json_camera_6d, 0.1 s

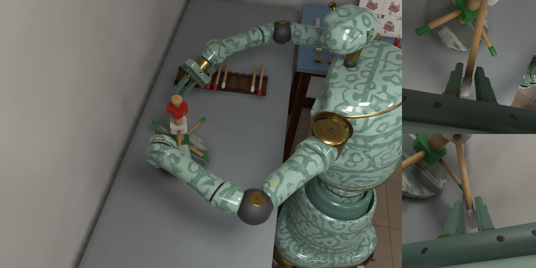R -82 -154 1478, -66 75 -2, -54 -50 -68, 22. L -67 86 1281, 20 19 96, 96 -23 -15, 21. Base. Camera 1232, -1 -63 -77
{"right": {"position": [-0.082, -0.154, 1.478], "rotation": [0.524, 0.439, -0.729, -0.536, -0.495, -0.684], "gripper": 0.022}, "left": {"position": [-0.067, 0.086, 1.281], "rotation": [-0.188, -0.955, 0.231, 0.962, -0.226, -0.154], "gripper": 0.021}, "base": [0.000, 0.000, 0.000]}

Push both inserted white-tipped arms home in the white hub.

{"right": {"position": [-0.089, -0.166, 1.492], "rotation": [0.358, 0.584, -0.729, -0.613, -0.442, -0.655], "gripper": 0.022}, "left": {"position": [-0.064, 0.105, 1.270], "rotation": [-0.148, -0.907, 0.395, 0.960, -0.227, -0.161], "gripper": 0.021}, "base": [0.000, 0.000, 0.000]}
